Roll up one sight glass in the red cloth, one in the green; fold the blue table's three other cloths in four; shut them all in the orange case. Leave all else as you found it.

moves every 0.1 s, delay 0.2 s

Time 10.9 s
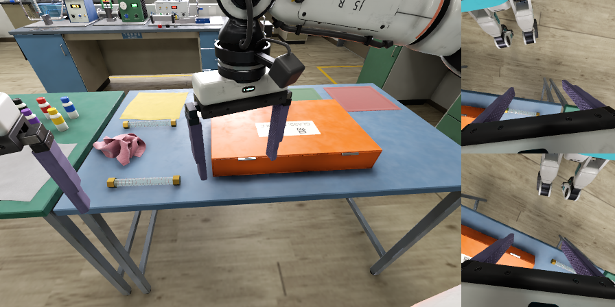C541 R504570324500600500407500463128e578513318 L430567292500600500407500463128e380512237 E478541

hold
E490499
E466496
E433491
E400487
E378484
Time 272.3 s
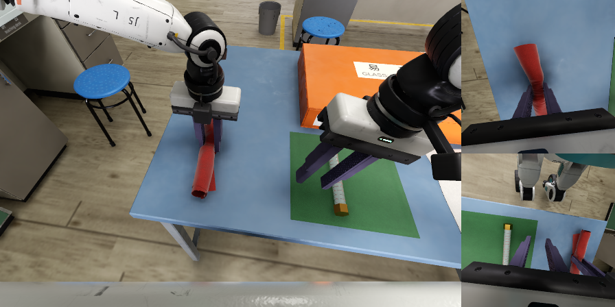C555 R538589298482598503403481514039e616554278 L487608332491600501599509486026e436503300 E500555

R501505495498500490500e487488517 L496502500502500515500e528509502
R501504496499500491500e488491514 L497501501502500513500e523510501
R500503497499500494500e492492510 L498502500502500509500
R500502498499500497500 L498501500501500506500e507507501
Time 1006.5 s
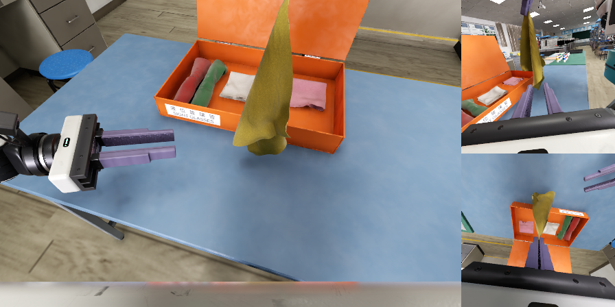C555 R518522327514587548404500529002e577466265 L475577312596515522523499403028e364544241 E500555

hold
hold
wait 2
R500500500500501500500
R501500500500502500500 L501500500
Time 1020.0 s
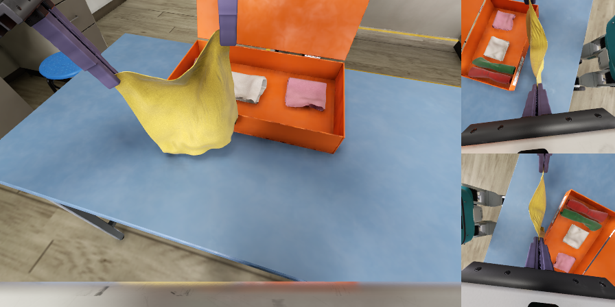C555 R498542334499600500500500600002e555478284 L449557330537593504512499401002e381497265 E500555

R485515507500496505500 L479490504498501513500
R487512506500496504500 L483491504498501511500
R491509504500497503500 L488493503499501508500
R495506502 L493496502500500505500
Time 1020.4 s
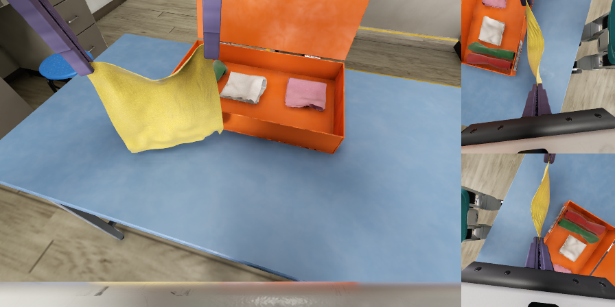C555 R492549337491600499493500600002e554483288 L439553332517598501510499401002e386493269 E500555

R497503501 L497498500
R499501500500499500500 L499499500500500501500
R500500500
hold
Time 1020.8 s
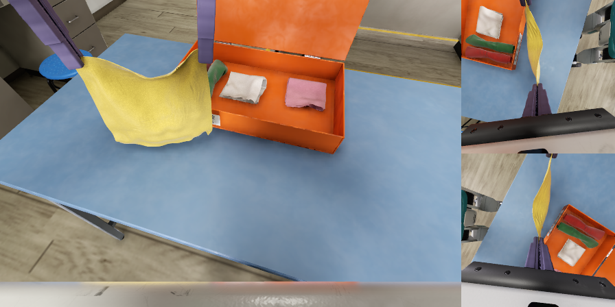C555 R489551338489599499491500600002e553485289 L436551333511599501510500401002e389491270 E500555

hold
hold
hold
hold
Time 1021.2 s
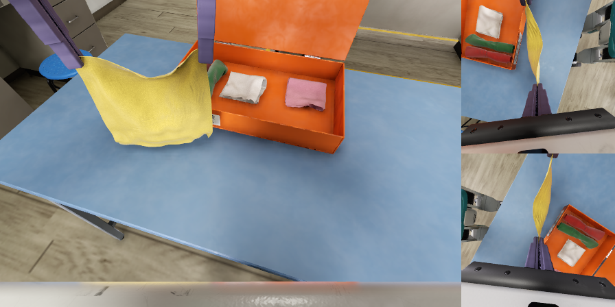C555 R489551338489599499490500599002e553485289 L436551333510599501510500401002e389491270 E500555

hold
hold
hold
hold
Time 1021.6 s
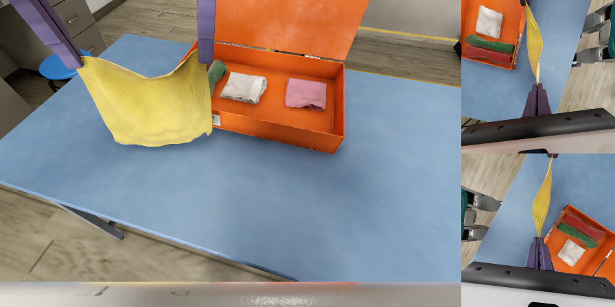C555 R489551338489599499490500599002e553485289 L436551333510599501510500401002e389491270 E500555

hold
R501500501 L500500501
R501500503 L499501502
R502501506 L499501505500501499500
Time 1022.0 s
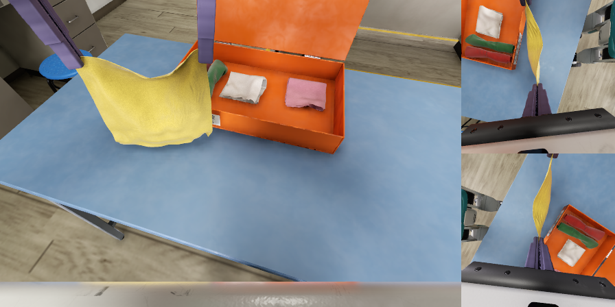C555 R489551338489599499490500599002e553485289 L436551333510599501510500401002e389491270 E500555

R502502508 L498501508
R503502510 L498501510
R504502511 L498501510501500500500
R504502511 L498502510
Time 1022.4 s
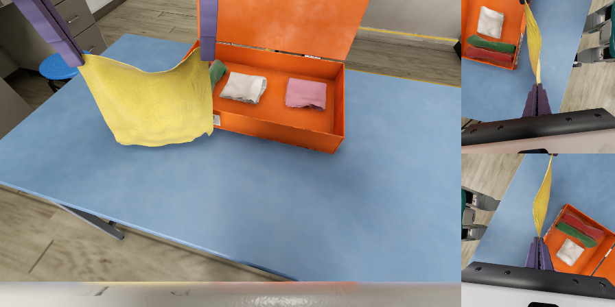C555 R490552341489599499490500599002e553486290 L436551336511599500509499400002e389492271 E500555

R503502510501501500500 L498502509501500499500
R502504507 L498503507
R502505504501500500500 L499504504502501500500
R502505500502500500500 L500505500
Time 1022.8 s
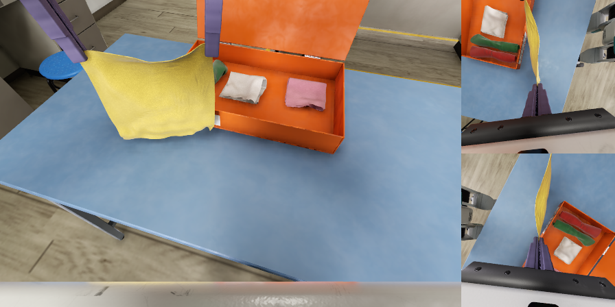C555 R492553345489599500491499600002e552489292 L435552340512599501509500400002e391492273 E500555

R501505496503500500500 L500506496502500500500
R501505493503500500500 L500506492503500500500
R501506490502500500500 L501506490503500500500
R501505488502500500500 L501505489502500500500
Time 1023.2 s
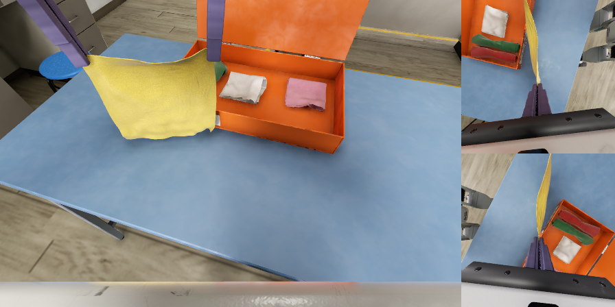C555 R492556344489599503491496599002e555487291 L435555339512599505509504400002e388494271 E500555

R501505487 L502505488502500500500
R501505487502500501500 L501505486502500500500
R501504487502500501500 L501505486502500500500e492500488
R501505486502499500500e506490491 L502505487
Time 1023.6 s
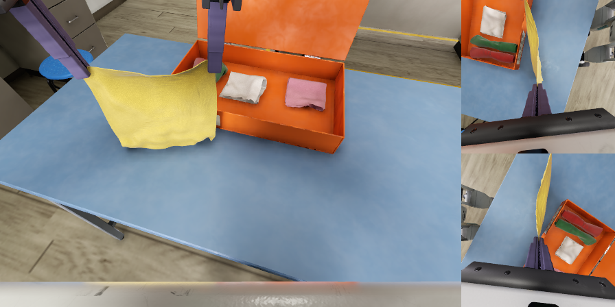C555 R493558340489599506491493599002e558485290 L435557334512599508509507401002e385495268 E500555

R502506487502499500500 L501505487502500500500
R502507488502500500500 L501507488e490509492
R501507489502500500500 L501508489502500500500e489513494
R501509490502500500500 L501509489502500501500e490511494
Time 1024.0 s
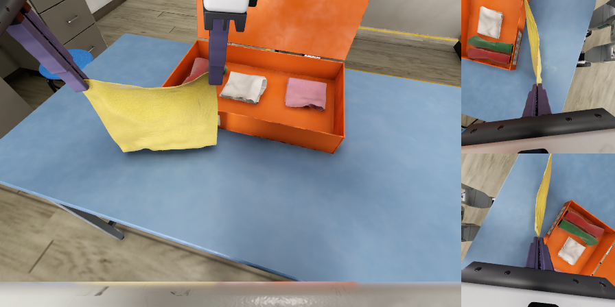C555 R493560334489599509490490599002e562480286 L436559328512599512509510401002e381495263 E500555

R501509490502500500500 L501509490502500500500
R501509491502500500500 L501508491502500500500
R501507493502500500500 L500507493502500500500
R500505495 L501505495
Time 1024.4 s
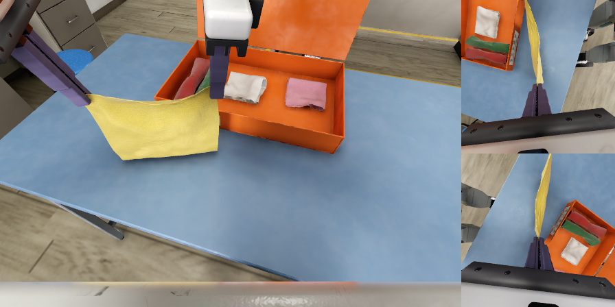C555 R494564329489599512491487599002e564478284 L436563324512598514509513401002e377500260 E500555

R500503497501500500500 L501504497501500500500
L500502499
hold
R500500500
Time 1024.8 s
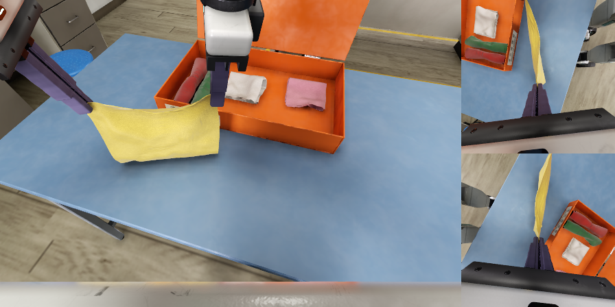C555 R494566327489598514491485598002e564477283 L437565322511598517509516402002e375502258 E500555

hold
hold
hold
hold
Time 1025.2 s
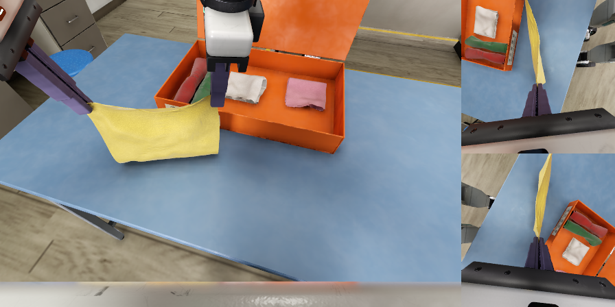C555 R494566327489598514491485598002e564477283 L437565322512598517509516402002e375502258 E500555

hold
hold
hold
R500501498 L500501498
R500503496 L500503496
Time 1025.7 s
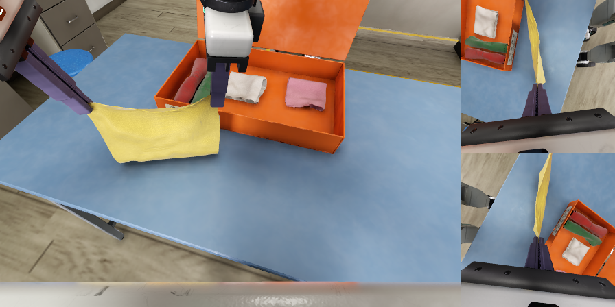C555 R494566327489598514491485598002e564477283 L437565322511598517509516402002e375502258 E500555

R501505492501500501500 L500506492
R501508489 L501508489501500501500
R502510486501500500500 L501510486
R502512484 L501512484
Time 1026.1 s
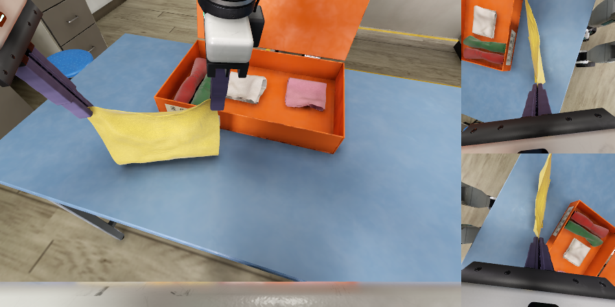C555 R494568325488598515491484598002e565476282 L437567319511598517509516402002e374503257 E500555

R501514483 L502514483
R501516482 L502515483
R502518482498500500500 L502517483498500500500e494512496
R502519483 L501519482497500500500e495513498
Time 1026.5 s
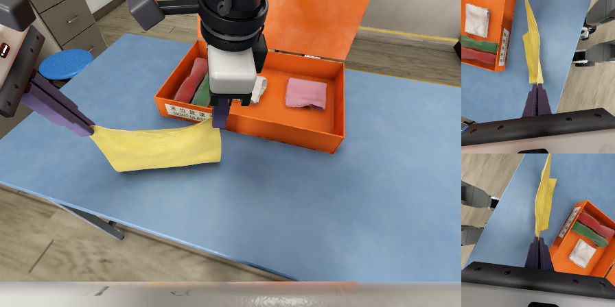C555 R495572319488598516491483598002e565475280 L437572313511598518509517402002e372506254 E500555

R502520484497500500500 L501520483497500500500
R501520483497499500500 L502520483497500500500
R501520483496499500500 L502520484496501500500
R502520484496500500500 L501520484496501499500e496514498
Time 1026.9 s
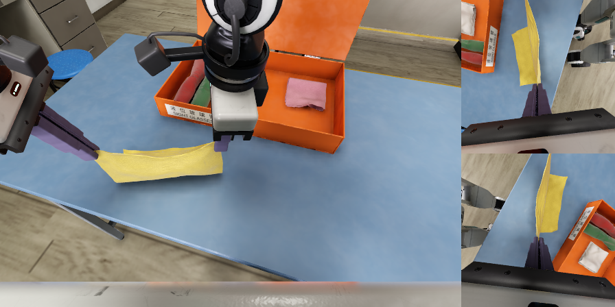C555 R496581311488598513491486599002e564475281 L438580306511598515509514401002e369511253 E500555

R502520485495500500500e494506505 L501520485495500499500e496514499
R501518486494500499500 L501518485494500499500
R501518486494500499500 L501517486494500500500
R502518486494500499500 L501518486494500500500
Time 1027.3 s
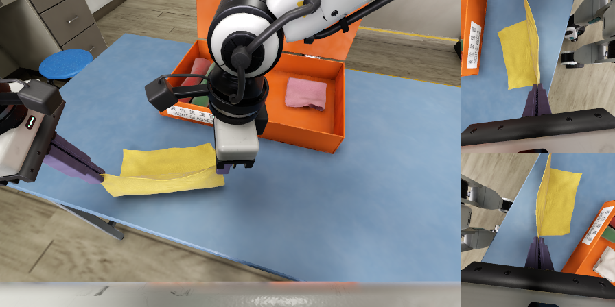C555 R496590304488599506490493599002e561478284 L439589298512599507509506401002e368516253 E500555

R502515487494500500500 L501516488495500499500
R501512490495500500500 L501513490495500499500e499508502
R500509493497500500500 L501509492496500500500e499508503
R500506495498500500500 L500505495e500504502
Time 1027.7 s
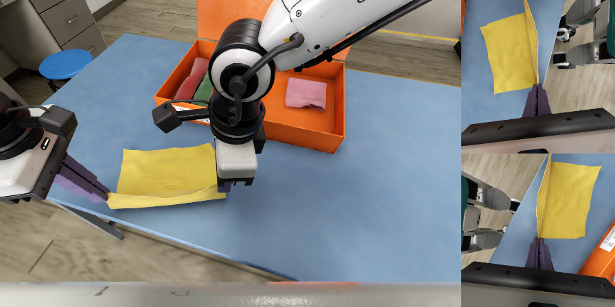C555 R497597298489599498491501600002e560481287 L439596293512599500509499400002e368518254 E500555

L500502498499500500500
hold
hold
hold
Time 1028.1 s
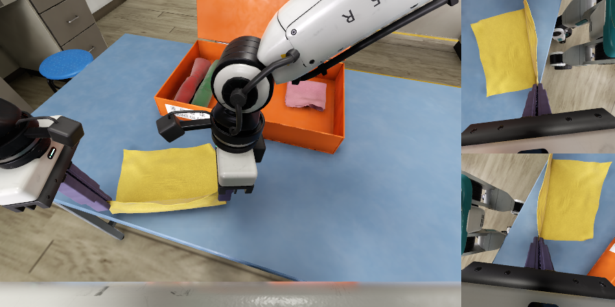C555 R497600296489599494491505599002e560484289 L439599291512599496509495401002e368520255 E500555

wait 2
R499500502499500500500 L500500501
R499500504 L499500504499500500500
R498499507498499499500 L499499508498500500500
R498498510497499499500 L498498511497500499500
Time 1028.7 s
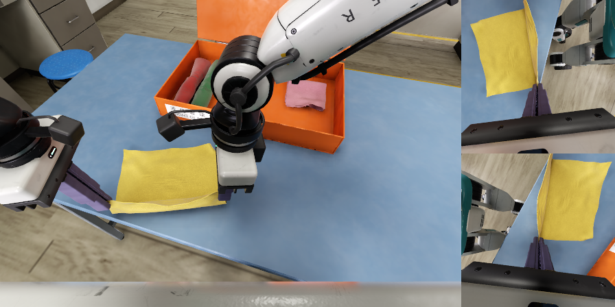C555 R497600297489599494491506599002e560484289 L439599291512599496509495401002e368520255 E500555

R498498513495500499500 L497499514496500499500
R497499515495500499500 L497499516495500499500
R496499516495500499500 L497499517495500500500
R496500516495500500500 L496500517495500500500
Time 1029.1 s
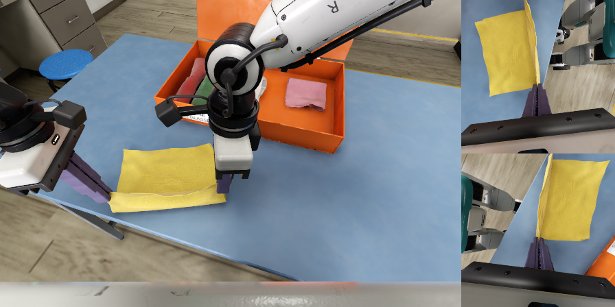C555 R496599302491599488490511599002e561490293 L438598296513599490509489401002e370519260 E500555

R496501516494500500500 L495501517495500500500
R496502517494500499500 L495502518495500499500
R496502517494500499500 L496502518494500499500
R496502517495500500500 L496502517494500500500
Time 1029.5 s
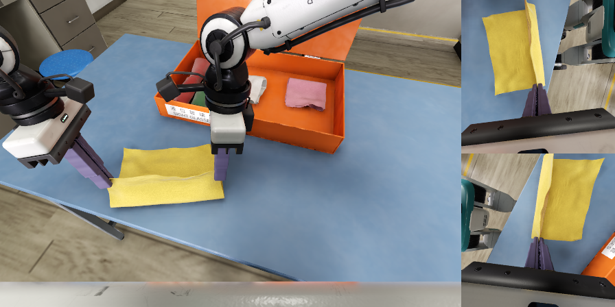C555 R494599309492598480490520598002e560498298 L436598304514597482509481402002e374518266 E500555

R497503516496500500500 L497503517495500500500e511498516
R497503515 L496504516496500500500e511498515
R497503514 L496504515497500500500e510499513
R497504514 L497504514497500500500
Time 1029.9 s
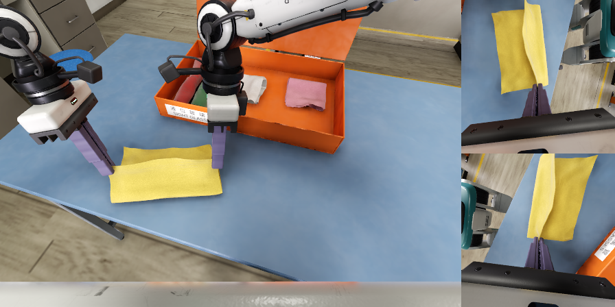C555 R493600315492596473491526596002e558503300 L435599310515596475509474404002e377517272 E500555

R498505513 L498505514497500500500
R498504513501500500500 L498505514497500500500
R498504514 L497504514497500500500
R497504513501500500500 L497504514497499499500
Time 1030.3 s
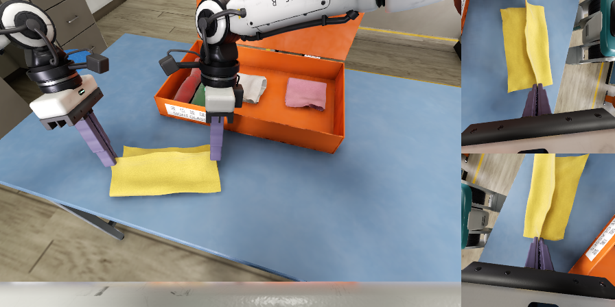C555 R492601321492596473491527596002e555508302 L434601317515594470509469405002e382518278 E500555

R497504512501500500500 L498504513
R498503511501500500500 L498503510498500500500
R499502507501500500500 L499502507
R499501504 L499502505
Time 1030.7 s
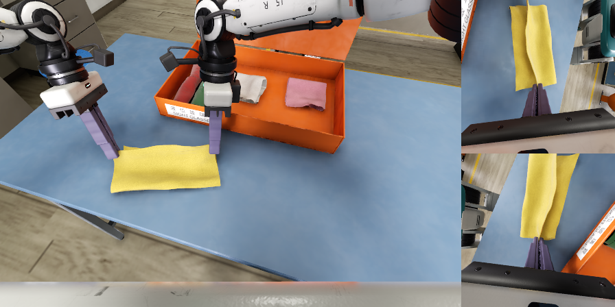C555 R490603327492596474491525596002e552511302 L433603323516593466509464407002e386520283 E500555

R499500502
R500500501
L500500500499500500500
hold
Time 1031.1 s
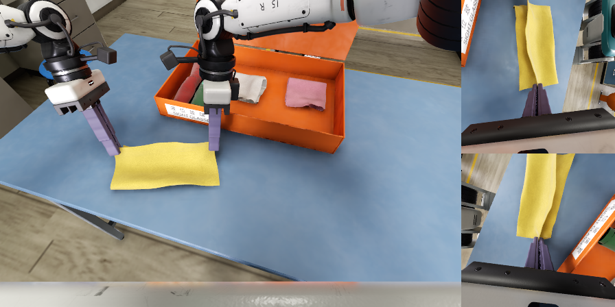C555 R490604329492597475491524597002e551512303 L432603325516592465509463407002e388520285 E500555

hold
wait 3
R500501500 L500501501
R499501500499500500500 L499501502
R499503501498500500500 L499503504499500500500
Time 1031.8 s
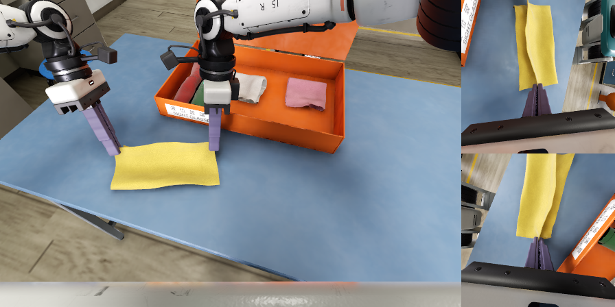C555 R490604329492597475491524597002e551512303 L432603325516592464509463408002e388521285 E500555

R499504501498500500500 L499505506
R499505502498500500500 L499506507498500500500
R498505502498500500500 L499506507
R498506502497500500500 L499506507499501499500
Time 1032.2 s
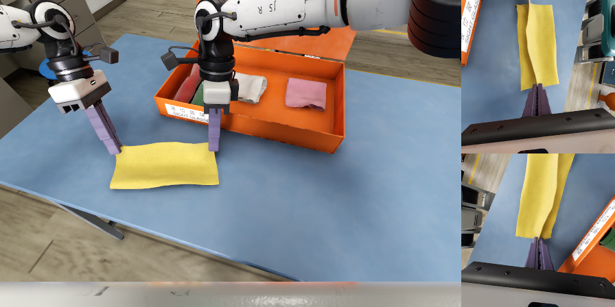C555 R490605329492596473491526596002e550514303 L432605327516592463509462408002e390522287 E500555

R499506503497500500500 L499506507
R499506504497500500500 L500505507499500500500
R500505505498500500500 L500505506
R500505504498500499500 L499505504
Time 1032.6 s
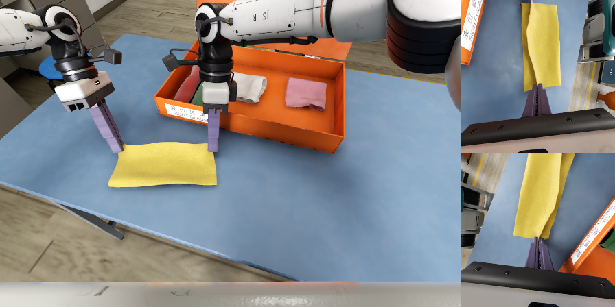C555 R489607331492595469491530595002e547519303 L431607330516591462508460409002e393524290 E500555

R500504503498500499500 L499505503
R499503502 L500503503
R500502502499500500500 L500502502
hold
